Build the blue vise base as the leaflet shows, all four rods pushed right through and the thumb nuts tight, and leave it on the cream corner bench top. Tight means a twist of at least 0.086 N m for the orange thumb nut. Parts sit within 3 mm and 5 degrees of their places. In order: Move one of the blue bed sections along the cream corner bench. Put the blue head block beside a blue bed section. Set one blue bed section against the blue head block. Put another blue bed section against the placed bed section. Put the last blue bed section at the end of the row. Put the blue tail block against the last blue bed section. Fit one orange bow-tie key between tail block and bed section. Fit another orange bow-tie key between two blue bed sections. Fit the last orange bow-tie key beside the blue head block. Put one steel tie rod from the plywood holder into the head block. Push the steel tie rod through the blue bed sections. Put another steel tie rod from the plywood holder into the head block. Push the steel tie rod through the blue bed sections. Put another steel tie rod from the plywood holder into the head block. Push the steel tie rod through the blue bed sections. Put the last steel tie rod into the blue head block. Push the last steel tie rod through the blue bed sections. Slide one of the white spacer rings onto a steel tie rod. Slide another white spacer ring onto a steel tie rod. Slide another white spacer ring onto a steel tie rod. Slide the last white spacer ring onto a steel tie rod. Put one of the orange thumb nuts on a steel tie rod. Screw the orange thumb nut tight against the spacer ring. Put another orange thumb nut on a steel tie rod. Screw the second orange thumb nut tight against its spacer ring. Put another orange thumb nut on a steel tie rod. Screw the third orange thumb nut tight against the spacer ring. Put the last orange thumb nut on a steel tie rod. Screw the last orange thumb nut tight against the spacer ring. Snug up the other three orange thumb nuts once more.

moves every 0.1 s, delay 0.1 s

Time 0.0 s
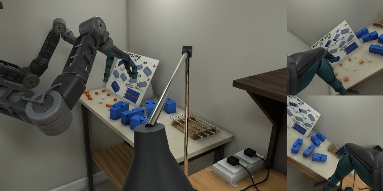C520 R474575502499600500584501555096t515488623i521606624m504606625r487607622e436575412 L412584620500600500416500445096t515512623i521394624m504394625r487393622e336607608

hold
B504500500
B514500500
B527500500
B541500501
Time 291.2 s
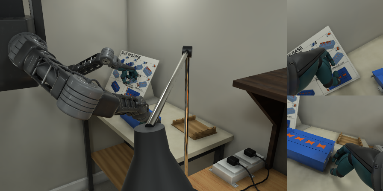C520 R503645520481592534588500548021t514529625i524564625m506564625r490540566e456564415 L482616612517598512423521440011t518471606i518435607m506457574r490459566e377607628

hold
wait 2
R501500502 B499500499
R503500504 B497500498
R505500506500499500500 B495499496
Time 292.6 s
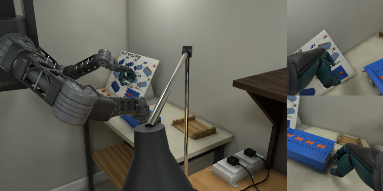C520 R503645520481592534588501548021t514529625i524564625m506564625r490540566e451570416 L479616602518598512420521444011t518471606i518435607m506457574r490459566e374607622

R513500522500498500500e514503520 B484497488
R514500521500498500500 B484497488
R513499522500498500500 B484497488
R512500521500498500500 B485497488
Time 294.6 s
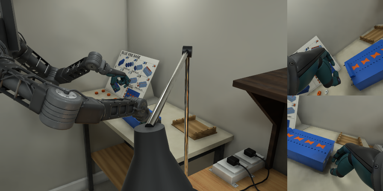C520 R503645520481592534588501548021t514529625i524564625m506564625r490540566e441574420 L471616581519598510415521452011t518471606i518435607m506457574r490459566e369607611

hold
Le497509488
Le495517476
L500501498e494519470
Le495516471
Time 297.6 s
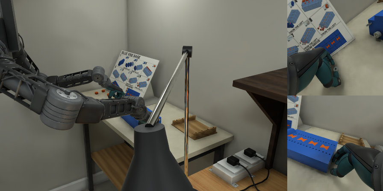C520 R501645523481592534588500548021t514529625i524564625m506564625r490540566e441575421 L459652618499600500416500446014t518473606i518432607m506457575r490459566e348616610

hold
hold
Lt500495500i500504501
hold
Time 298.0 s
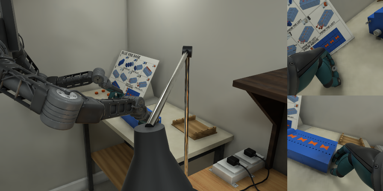C520 R501644523481592534588500548021t514529625i524564625m506564625r490540566e441575421 L460653618500600500416500446014t518473606i518433607m506457575r490459566e348616610

Li500504501
Li500504501
Li500504501
Lt500498500i501504500
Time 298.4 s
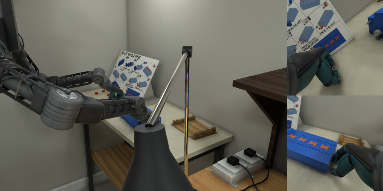C520 R501644523481592534588500548021t514529625i524564625m506564625r490540566e441575421 L460653618500600500416500446006t518468606i518438607m506457575r490459566e348616610

Lt500501500i500501500
L498503499t500499499i500501499m500500498r500500499
Lm500500497r500500497
L499501499499500500500i500502500m500500497
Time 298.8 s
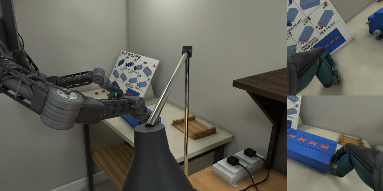C520 R501644523481592534588500548021t514529625i524564625m506564625r490540566e441575421 L460653618500600500416500446006t517468606i518439607m506457573r490459565e348616610

L501494494496501497500m500500497r500500497
L503487487491503493500m500500497
L509488475482508486500t500498500i500503499r500499498
L514493464473512479500
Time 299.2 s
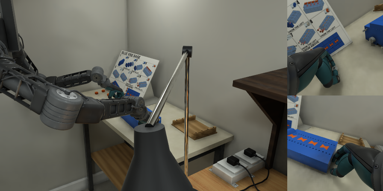C520 R501644523481592534588500548021t514529625i524564625m506564625r490540566e441575421 L461649614507599490414501449005t517468606i518439608m506457569r490459562e347617609

L515496457468514476500
L516497456468514475500
L517497458469512476500e497508485
L517499461472510478500e507512470
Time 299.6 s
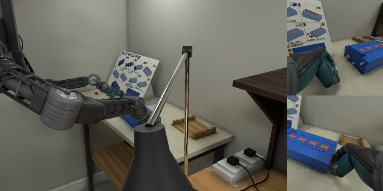C520 R501645523481592534588500548021t514529625i524564625m506564625r490540566e441575421 L469647592533574441407514466005t517468606i518440608m506457569r490458561e341620605

L514503469482506485500e511510470
L510506478492503493500e509505481
L505504490
L501501497499500500500
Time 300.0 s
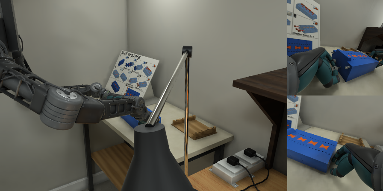C520 R501644523481592534588500548021t514529625i524564625m506564625r490540566e441575421 L474647582538558428407521469005t517468606i518440608m506457569r490458561e344623596

L500500500
hold
hold
hold
hold
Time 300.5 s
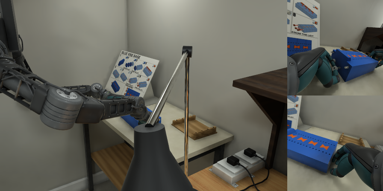C520 R501644523481592534588500548021t514529625i524564625m506564625r490540566e441575421 L474647581538557427408521468005t517468606i518440608m506457569r490458561e345623596

L501498499501499499500
L502496499501498498500
L503497498
L502499497
L502501497
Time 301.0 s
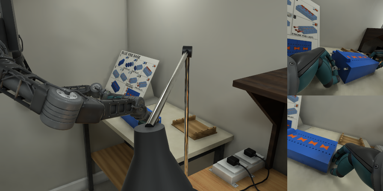C520 R501645523481592534588500548021t514529625i524564625m506564625r490540566e441575421 L475646581540557428409523467005t517468606i518440608m506457569r490458561e344623595

L501502498
L500503499
L500503500
L500503500
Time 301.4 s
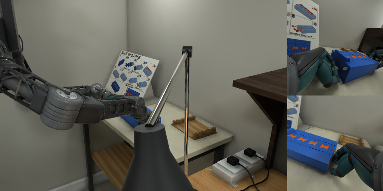C520 R501644523481592534588500548021t514529625i524564625m506564625r490540566e441575421 L475647580540557428409523467005t517468606i518440608m506457569r490458561e345623594

L500503499
L500502499
L500501499
L500500499
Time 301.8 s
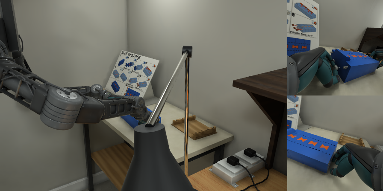C520 R501644523481592534588500548021t514529625i524564625m506564625r490540566e441575421 L475648580540557428409523467005t517468606i518440608m506457569r490458561e345623594

hold
hold
hold
hold
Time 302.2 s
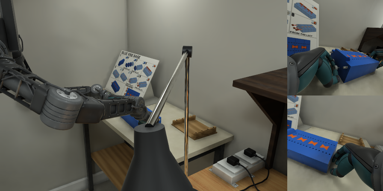C520 R501644523481592534588500548021t514529625i524564625m506564625r490540566e441575421 L475648580540557428409523467005t517468606i518440608m506457569r490458561e345623594

L501501497500497499500
L502501495500494498500
L503501494500492497500
L503500495500492497500i500502499e494503492
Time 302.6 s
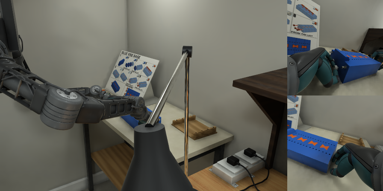C520 R501644523481592534588500548021t514529625i524564625m506564625r490540566e441575421 L476648579545556431411524461005t517468606i518440608m506457569r490458561e344624592

L502500496500495498500t500499500i500501500e496502497
Lt500501500i500499500e498501499
Lt500504500i500496500
Lt500504501
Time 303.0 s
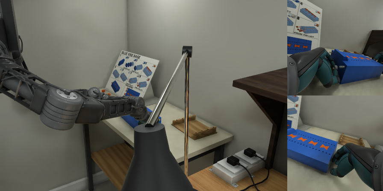C520 R501645523481592534588500548021t514529625i524564625m506564625r490540566e441575421 L477648578551555434414527456007t517469606i518439607m506457569r490458561e342625590

Lt500502500
Li499498501
L499499502i499498501
L498498506
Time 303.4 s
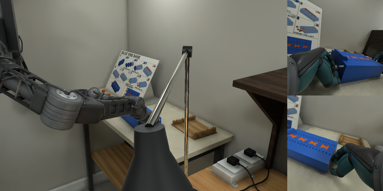C520 R501644523481592534588500548021t514529625i524564625m506564625r490540566e441575421 L477648578551555434414527456010t517471606i518436608m506457569r490458561e342625590

L495497511i499498501
L493496514i500499500m500500503r500501503
L494497510m500500504r500501504
Lm500500504r500501504
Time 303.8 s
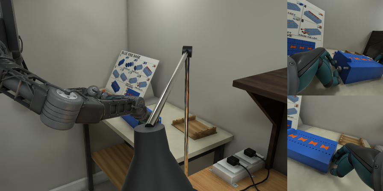C520 R501644523481592534588500548021t514529625i524564625m506564625r490540566e441575421 L474646583551555434414527456011t517471606i517435608m506457571r490459563e340625593

hold
hold
Lm500500501r500500501
hold
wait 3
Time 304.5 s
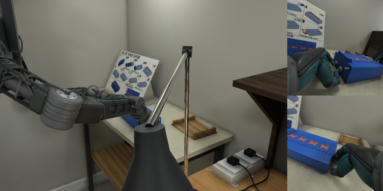C520 R501644523481592534588500548021t514529625i524564625m506564625r490540566e441575421 L474646583551555434414526456011t517471606i518435608m506457574r490460566e340625593

R502500497 L491494507504496506500t500502500i500498500
R503500495 L483487515509492512500
R508498497 L472487526513489518500t500502500
R516494502 L463493535516485523500
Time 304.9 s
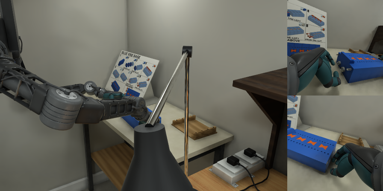C520 R502645522481592534588500548021t514529625i524564625m506564625r490540566e441575420 L469644587548566443415521452013t517473606i518433608m506457574r490460566e337625591

R524490509 L456496543519482526500e486501495
R528488513500501500500 L454496546520481527500
R527488515 L453497547520481528500
R523489515 L454498545520481529500
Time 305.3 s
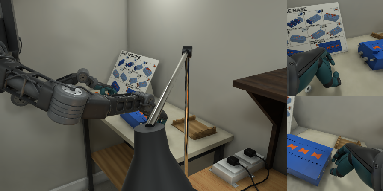C520 R512640526481592534588500547021t514529625i524564625m506564625r490540566e444574427 L450643607529592475425506434014t518474606i518433608m506457574r490460566e331626589

R515493512 L461504537517484525500
R505497509 L475513525512490518500
R499499506 L487517512507495511500
R498500503 L495510504
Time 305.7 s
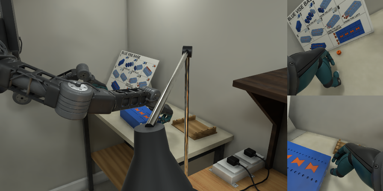C520 R517638531482592534588500547021t514529625i524564625m506564625r490540566e446574435 L435646621502600498439500421014t518474606i518433608m506457574r490460566e332625592

hold
hold
hold
hold
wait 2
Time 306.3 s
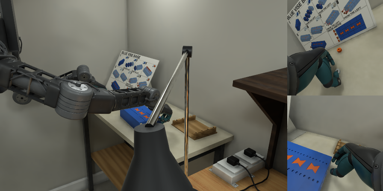C520 R517638531482592534588500547021t514529625i524564625m506564625r490540566e446574435 L434648622500600500440500420014t518474606i518433608m506457574r490460566e332625593

L499506500
L499511499
L499513498
L499512498
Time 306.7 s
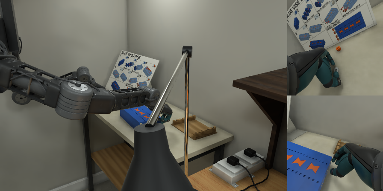C520 R517638531482592534588500547021t514529625i524564625m506564625r490540566e446574435 L434651622500600500440500420014t518474606i518433608m506457574r490460566e331625592

L499508499
L499503500500500501500
hold
Lt500495500i500504501
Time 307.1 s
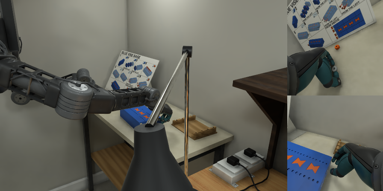C520 R517638531482592534588500547021t514529625i524564625m506564625r490540566e446574435 L434653622500600500440500420014t518474606i518433607m506457574r490460566e331625592

hold
Li500504501
Lt500498500i500504500
Li500504500
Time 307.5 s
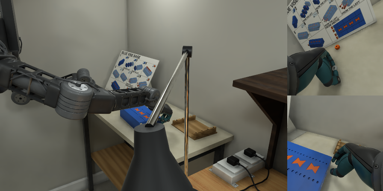C520 R517638531482592534588500547021t514529625i524564625m506564625r490540566e446574435 L434653622500600500440500420006t518469606i518438607m506457574r490460566e331625592

Lt500498500i500504501
Lt500501500i500501500
Lt500500499m500500498r500500498
L499503498t500498499i500502499m500500497r500500497
L500501498499500500500m500500497r500500497
L506494495497501498500m500500497r500500497
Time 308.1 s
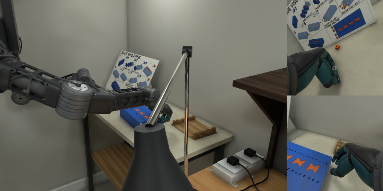C520 R517638531482592534588500547021t514529625i524564625m506564625r490540566e446574435 L434653622500600500440500420005t517468606i518439607m507457572r490460564e331625592

L515486491493502495500r500499498
R500500500 L534483485485505489500m500499498
L551486478477507484500e527497505
L559488473474508482500e529495510
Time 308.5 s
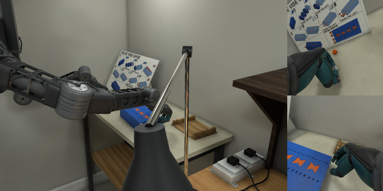C520 R517638531482592534588500547021t514529625i524564625m506564625r490540566e446574435 L441648617508599489437496423005t517468606i518439607m507457569r490459561e336625591

L559489473474508481500e530495506
L559490471473508481500e530493507
L560491471473508480500e530490512
L558492473474507481500e531489510
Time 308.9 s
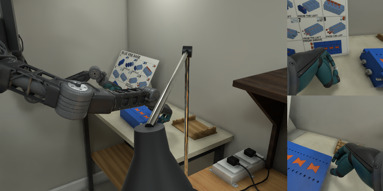C520 R517638531482592534588500547021t514529625i524564625m506564625r490540566e446574435 L467643604528583451426486435005t518468606i518439607m507456569r490459561e349623594

L551494474477506484500e530488509
L535499477486504490500e522491504
L518505484494501495500e511496498
L506505491
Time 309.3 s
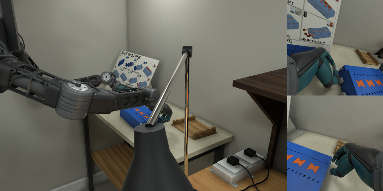C520 R517638531482592534588500547021t514529625i524564625m506564625r490540566e446574435 L488640592537556426417485447005t518468606i518439607m507456569r490459561e361618598

hold
hold
hold
L500501500
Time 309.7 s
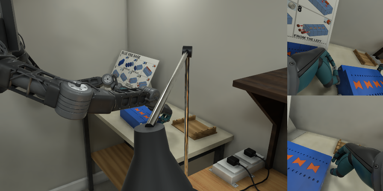C520 R517638531482592534588500547021t514529625i524564625m506564625r490540566e446574435 L490641590538554425417485447005t518468606i518439607m507456569r490459561e362618597

hold
hold
hold
L501499499
L502498498501499500500
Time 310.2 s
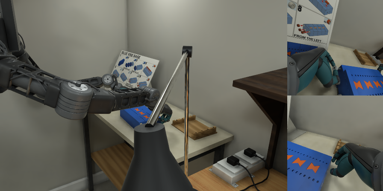C520 R517638531482592534588500547021t514529625i524564625m506564625r490540566e446574435 L490641590538554425417485447005t518468606i518439607m507456569r490459561e362618597

L502498497
L501499497e499499504
L501501498
hold
